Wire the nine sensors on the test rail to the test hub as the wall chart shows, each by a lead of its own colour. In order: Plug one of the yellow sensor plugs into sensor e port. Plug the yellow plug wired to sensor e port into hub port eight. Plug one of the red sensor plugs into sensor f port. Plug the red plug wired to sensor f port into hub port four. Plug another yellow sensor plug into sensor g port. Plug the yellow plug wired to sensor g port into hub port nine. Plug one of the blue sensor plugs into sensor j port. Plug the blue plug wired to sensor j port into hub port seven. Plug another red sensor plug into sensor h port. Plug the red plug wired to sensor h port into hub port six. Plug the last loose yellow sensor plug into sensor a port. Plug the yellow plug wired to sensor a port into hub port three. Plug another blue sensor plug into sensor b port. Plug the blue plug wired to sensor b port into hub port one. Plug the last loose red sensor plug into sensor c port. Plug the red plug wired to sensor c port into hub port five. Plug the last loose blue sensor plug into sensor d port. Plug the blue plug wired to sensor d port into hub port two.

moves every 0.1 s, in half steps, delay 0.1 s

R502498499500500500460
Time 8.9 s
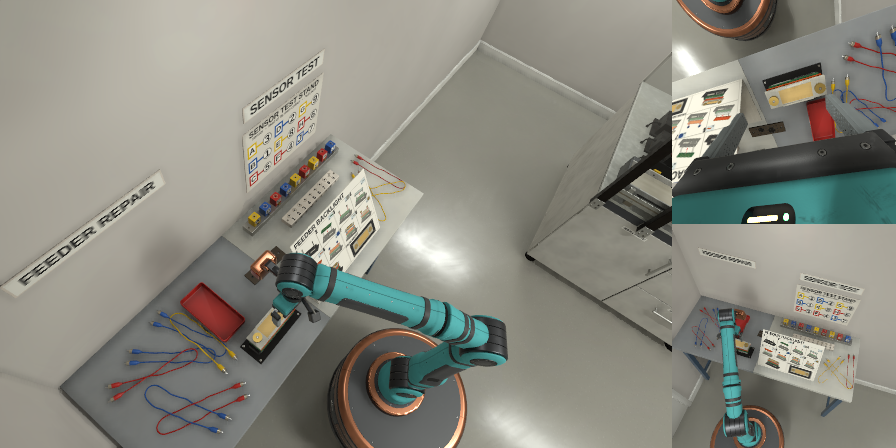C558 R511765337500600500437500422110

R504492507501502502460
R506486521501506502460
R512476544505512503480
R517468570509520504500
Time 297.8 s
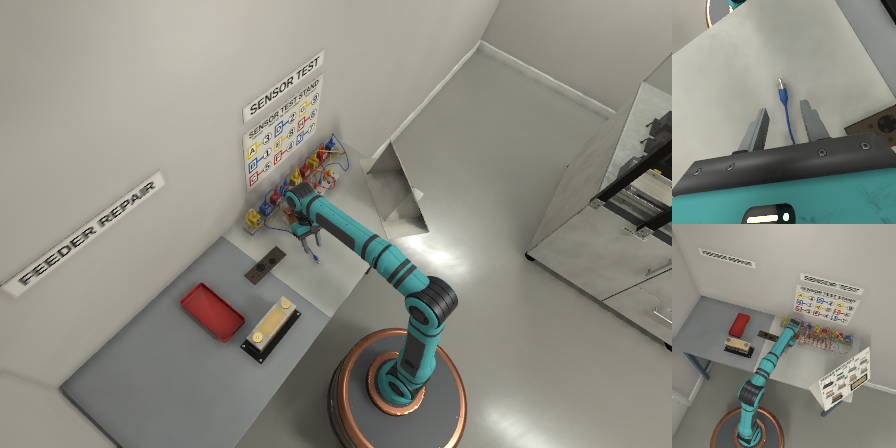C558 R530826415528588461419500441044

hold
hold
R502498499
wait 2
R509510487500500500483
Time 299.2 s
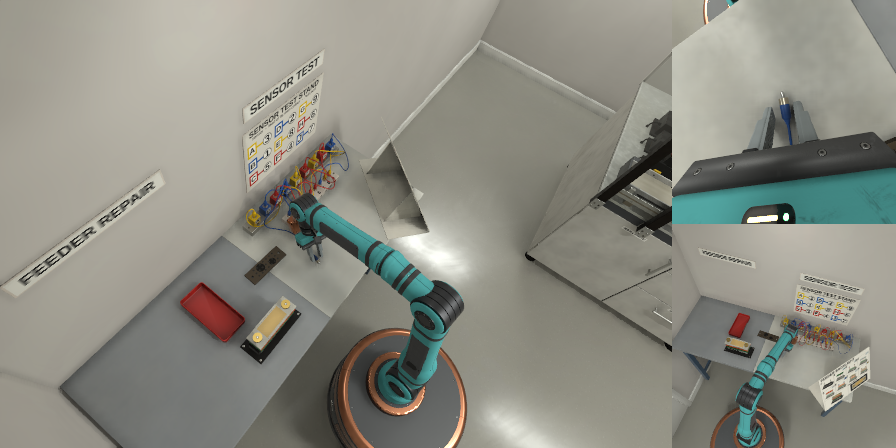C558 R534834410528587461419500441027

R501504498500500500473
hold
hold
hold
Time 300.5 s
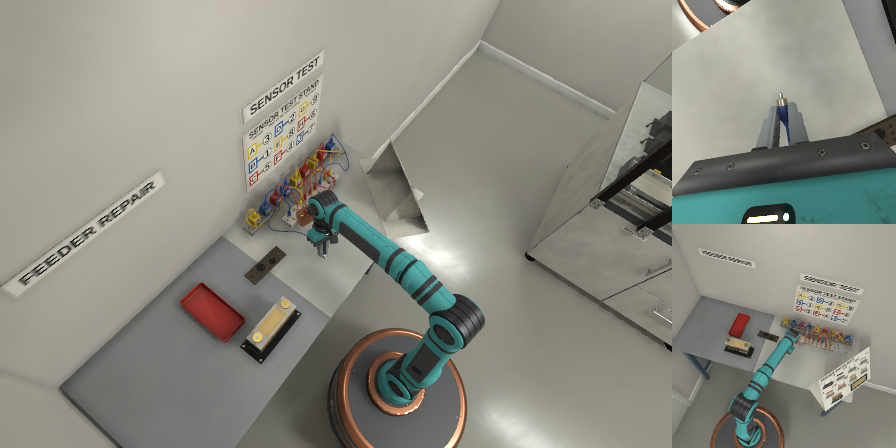C558 R539824410506595469421486440013

R527454545533500570500
R510452559539500568500
R493452572542498565500
R476452581548498564500
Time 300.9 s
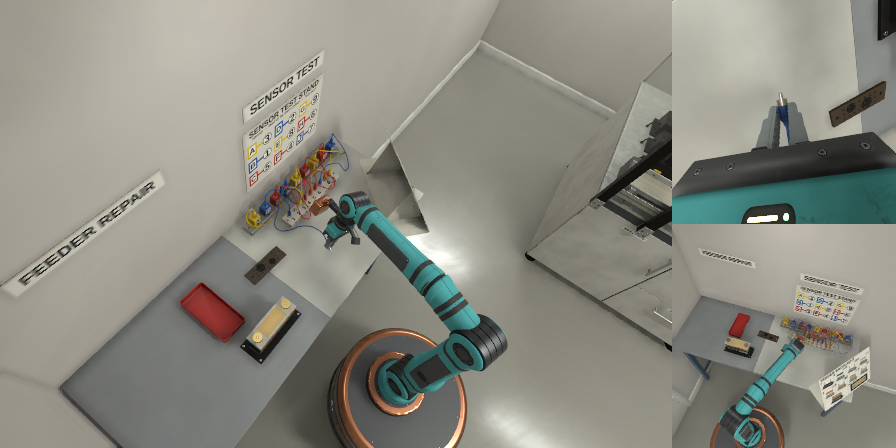C558 R543817417472595485430469436013

R460454590552496561500
R448454593557498559500
R437454598562500554500
R428456600565502551500
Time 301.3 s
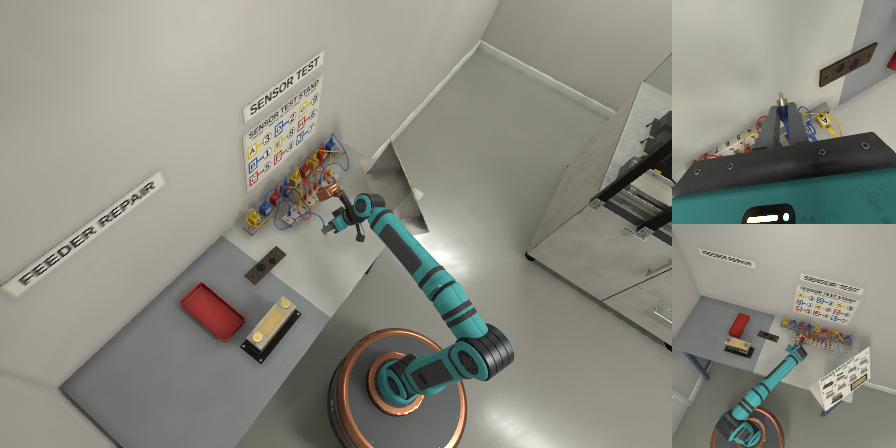C558 R537810430444582507442467426013

R415460606572506545500
R405468608574508538500
R400486606570512529500
R400506599560514517500
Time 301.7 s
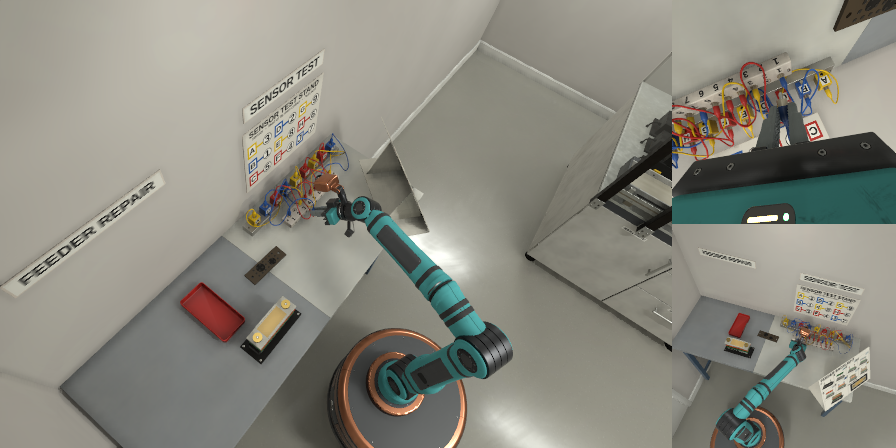C558 R524805446427560534447483417013

R416530581543512507500
R433552559527508499500
R456554535511504495500
R474548517
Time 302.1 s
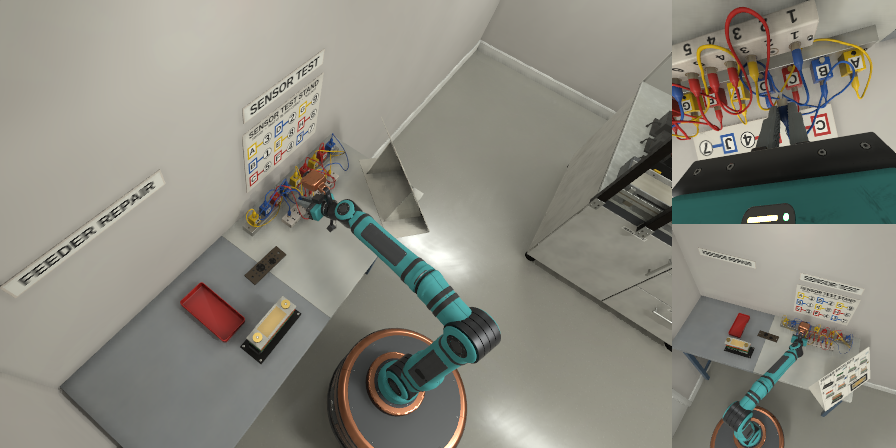C558 R512809458428547551442499418013

R489532507499500496500
R496518501
hold
hold
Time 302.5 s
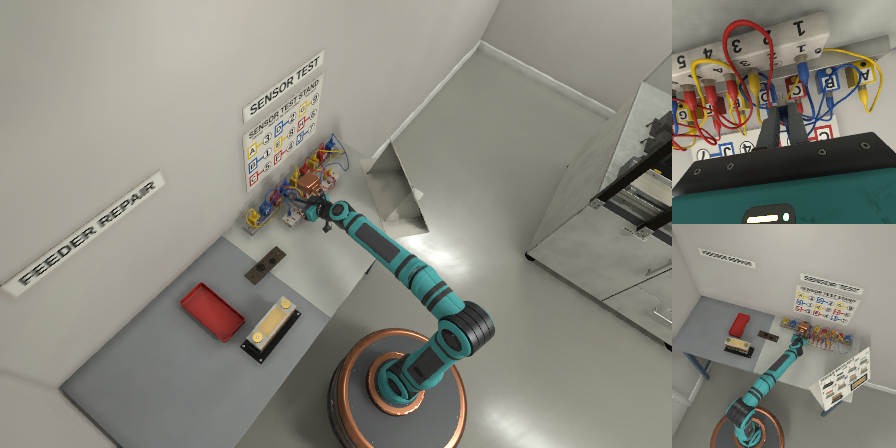C558 R510814460429548551442500419013

hold
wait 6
R495500497
R491504498
R489510499
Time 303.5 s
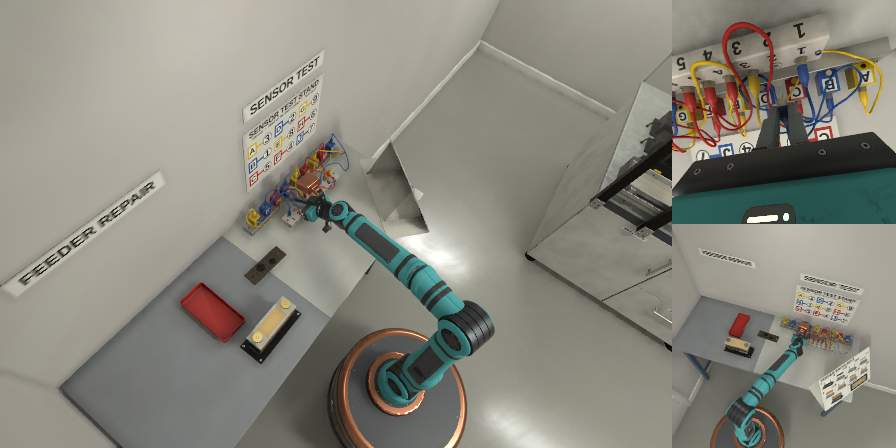C558 R510815460429549551442500418013

R491516498
R495524497
R499532496
R501534498
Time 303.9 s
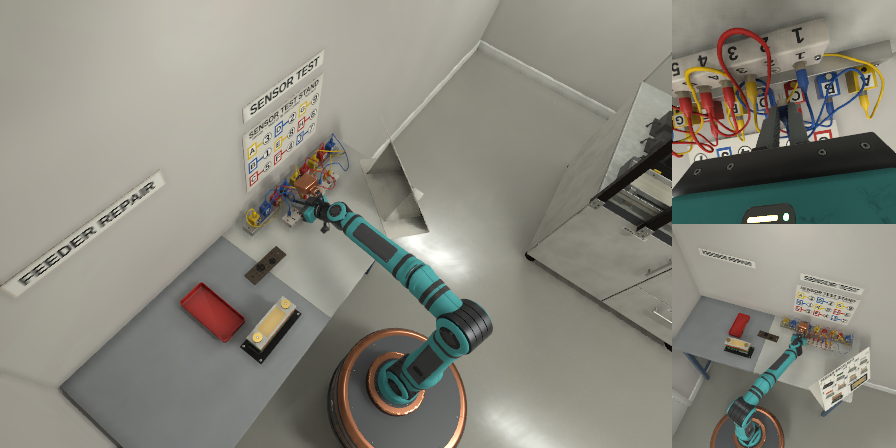C558 R508816460429549551442500418013

R502530499
R504522499
R506514498
R506508498
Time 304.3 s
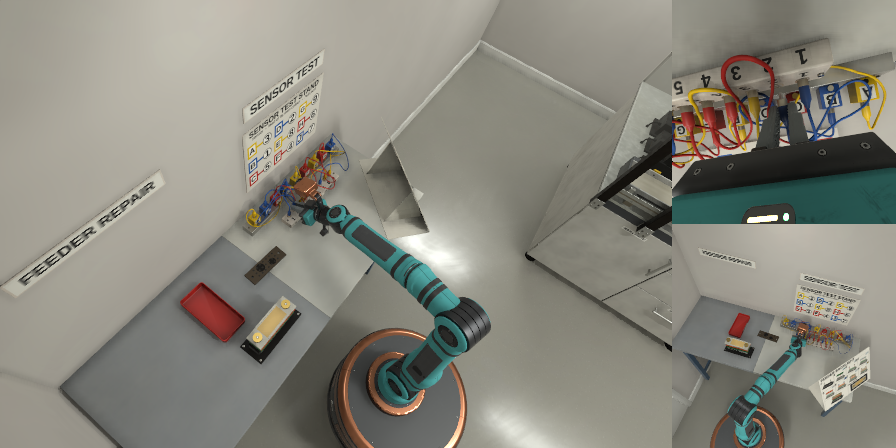C558 R508822460429549551442500418013

hold
R504502499
R502504499
R502506499
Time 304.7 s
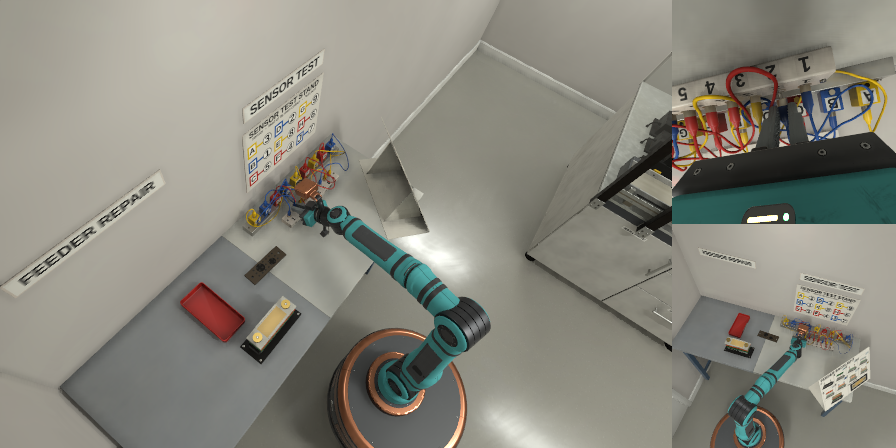C558 R509823460429549551442500418013

R502510499
R500514500
R499516498
R499520498
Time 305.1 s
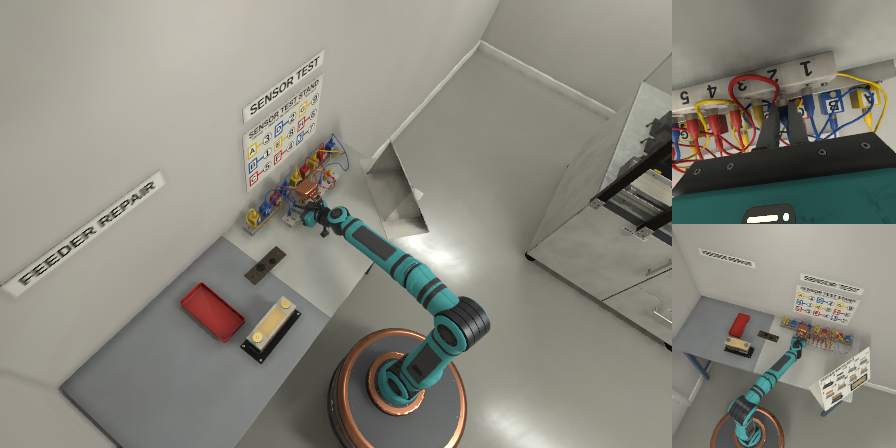C558 R509825460429548551442500418013

R499522498
hold
hold
hold
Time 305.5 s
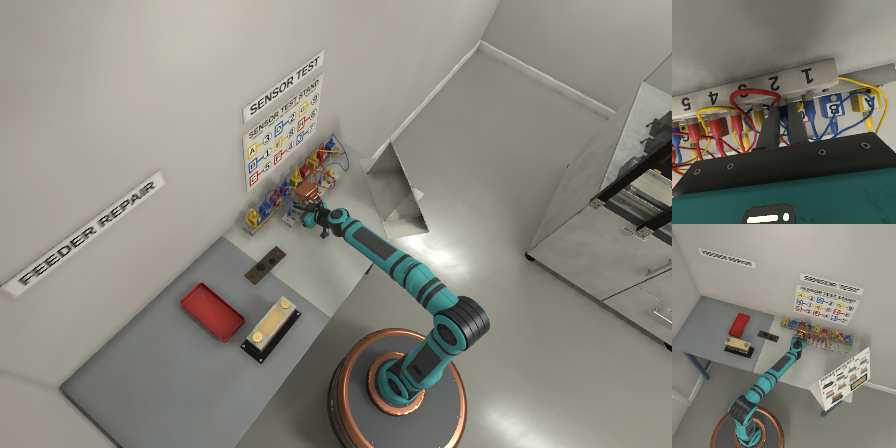C558 R509826460428547551442501419013

hold
R500508500498500499515
R499502498498500499508
R505492495
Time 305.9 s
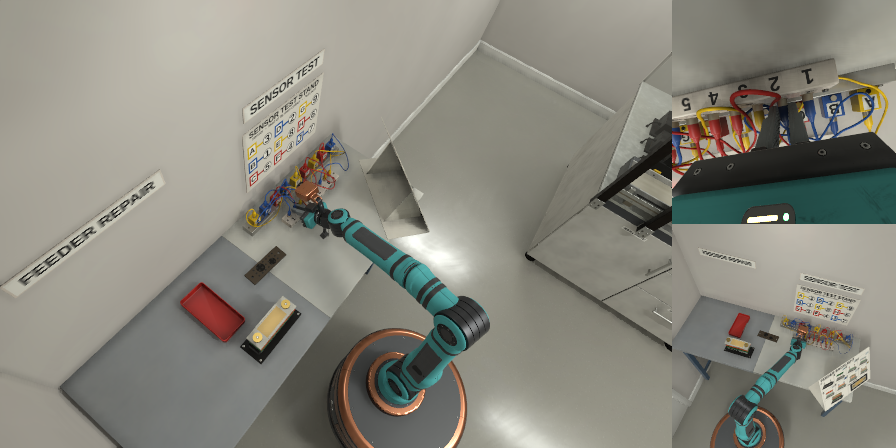C558 R509827460428548551442500419023

R515482488
R526472481500500500500
R535458476502502501500
R545430475509502504500
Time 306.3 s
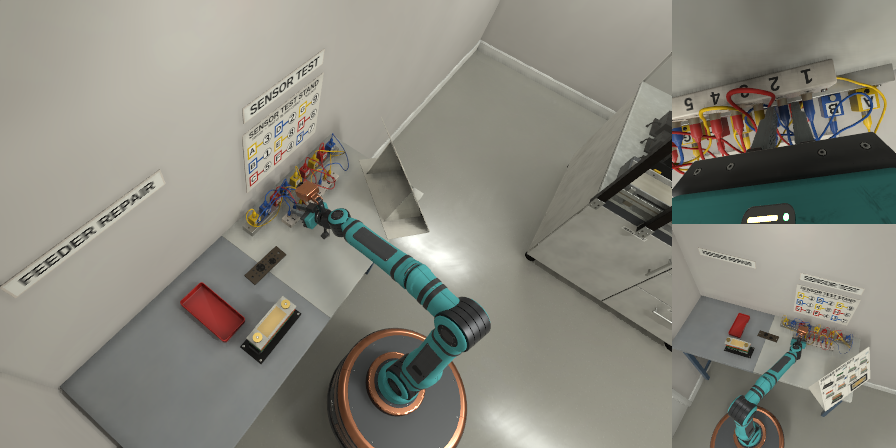C558 R510826459429548551442500418021

R552404478514502505500
R557372489518498504500
R560350500520496499539
R566338513515496494500
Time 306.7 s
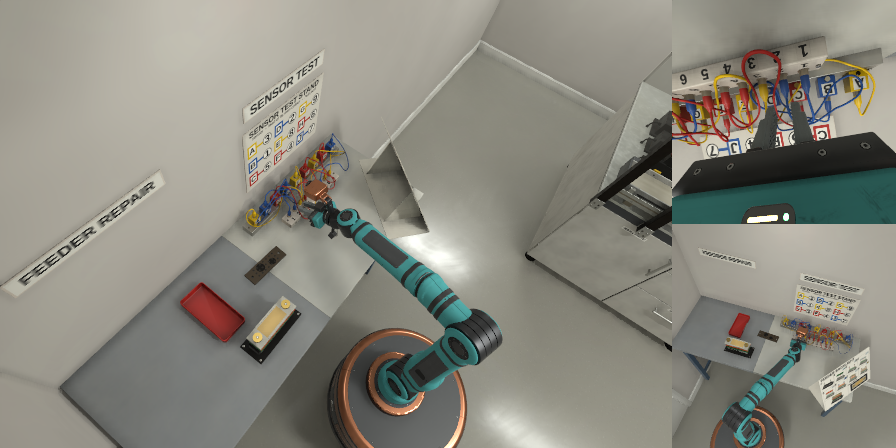C558 R517814456428544554441503419021

R573334524510500489500
R582338536502508485500
R593344545497516482500
R604354555496526478500
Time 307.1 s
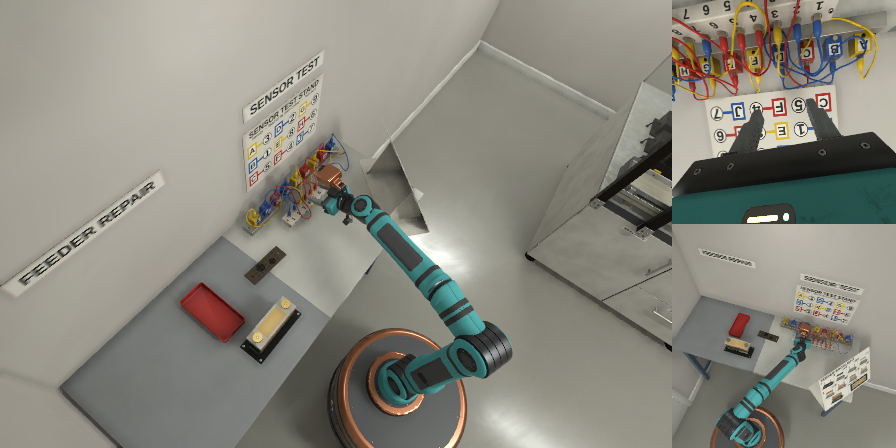C558 R526793458428543555443510418060

R616364562496536476500
R628376569496546476500
R638386575496554476500
R650400580498564476500
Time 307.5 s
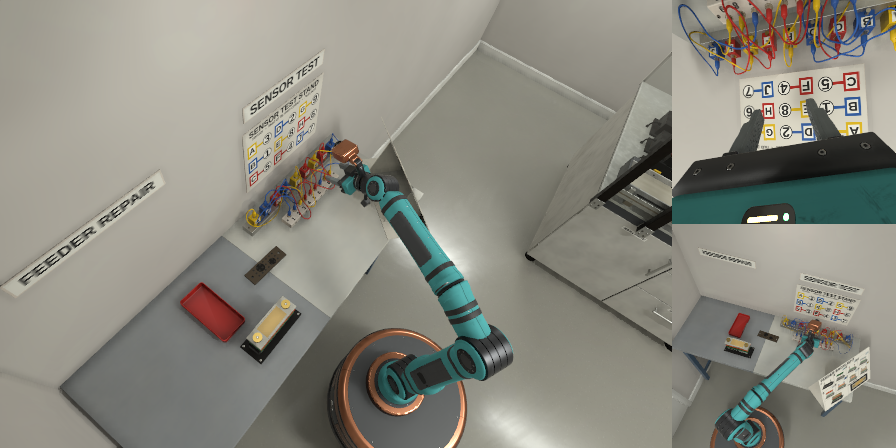C558 R541771466441551562435515425060

R657414584500570475500
R666436586504572470500
R670462587507570463500
R666498584505558455500
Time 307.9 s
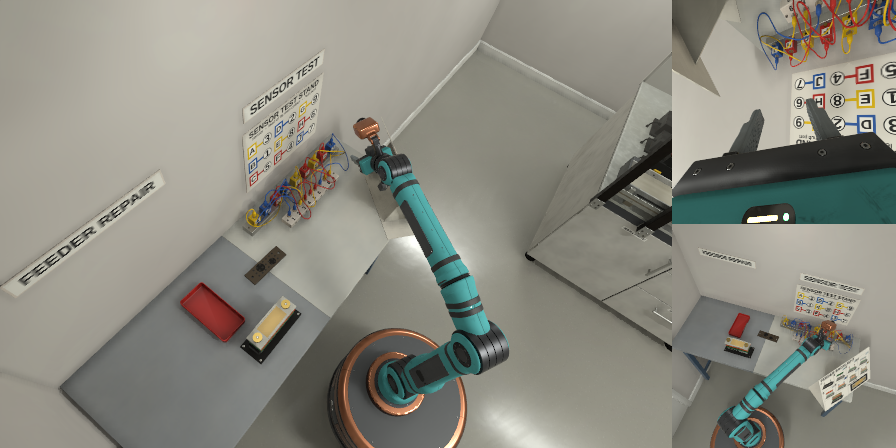C558 R566755480474559576416524452060

R653530575502546452500
R628554561497532459500
R599566544494522471500
R567560525493514481500
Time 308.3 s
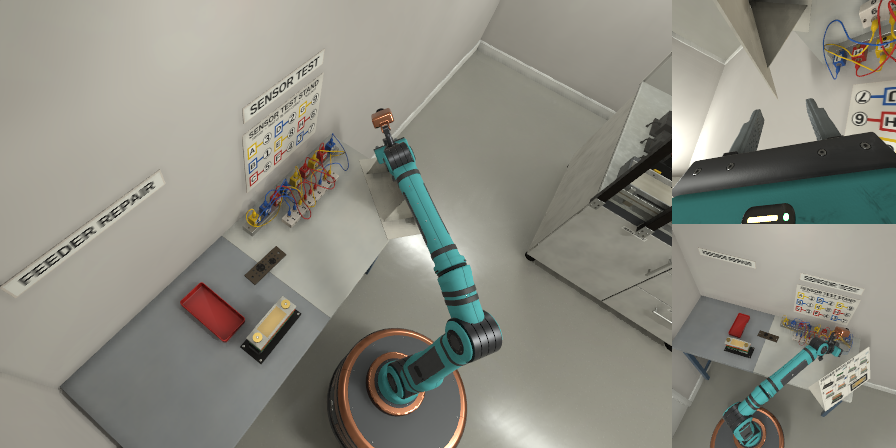C558 R587756491505560580413541474060

R541548514493508489500
R520532505
R511518501
R504508499
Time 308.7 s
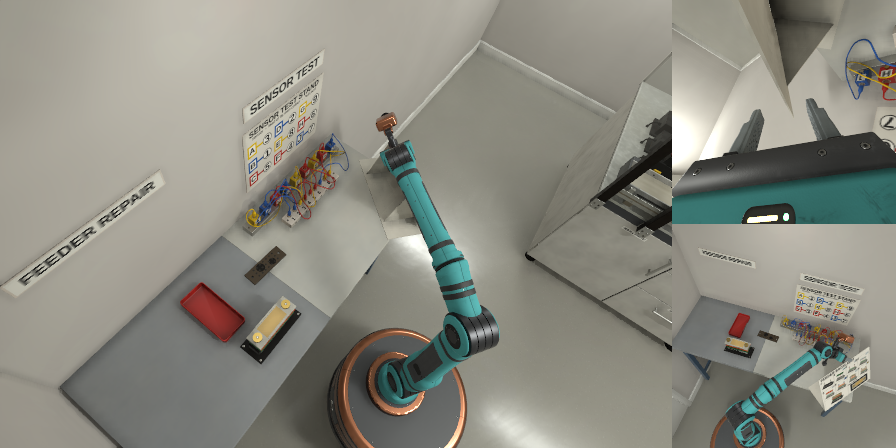C558 R598765495517562577416550479060

hold
hold
hold
hold
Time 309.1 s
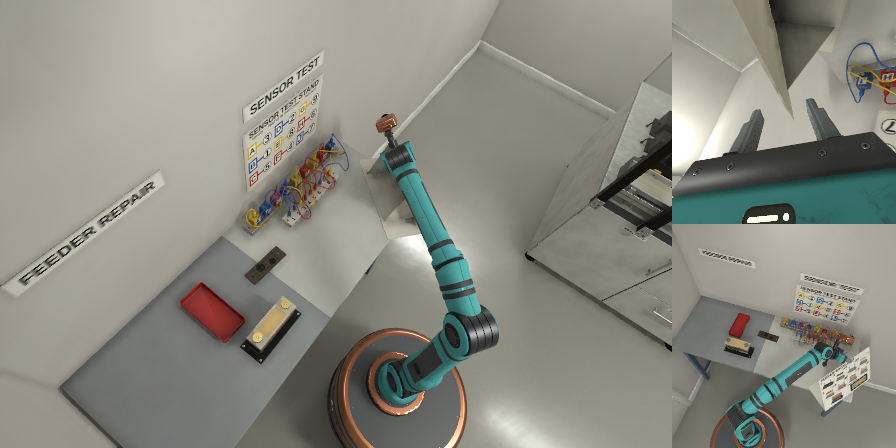C558 R599767496518562576416550479060

hold
hold
R501496496
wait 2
R503504497
R508514498500500500485
R515524500
R519530501500500500488
R519532501
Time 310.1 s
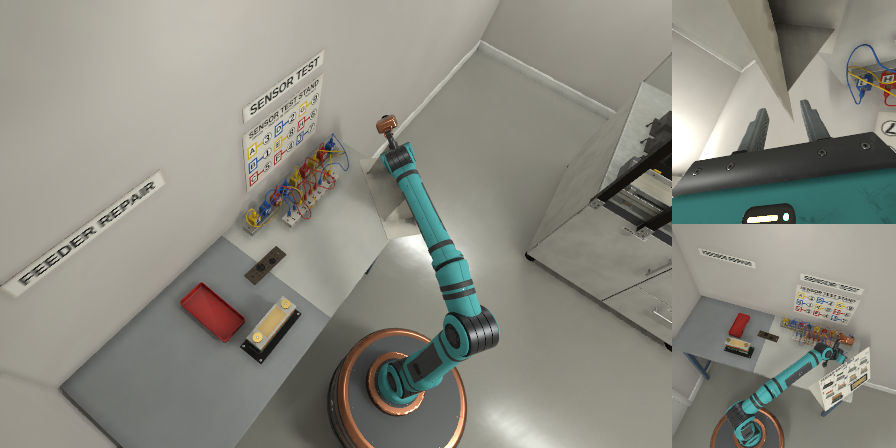C558 R600768496518562576416550479045

R516528500
R512518499
hold
hold
